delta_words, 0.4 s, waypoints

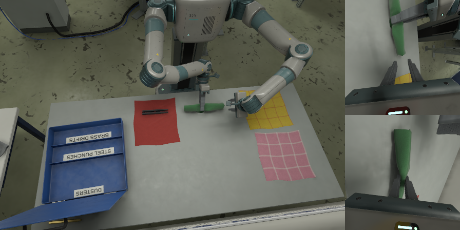R 219 1121 622, 5 84 -54, 10 -55 -83, 15. L 377 1054 606, -6 87 48, -10 -49 87, 38. Base. Camera 2045, 3 89 45, 100 -4 0

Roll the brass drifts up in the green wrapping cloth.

R down 1 near 2 tipaway 19 tipleft 2 close 7 L right 16 up 7 away 9 tipnear 9 tipright 1 B500500500
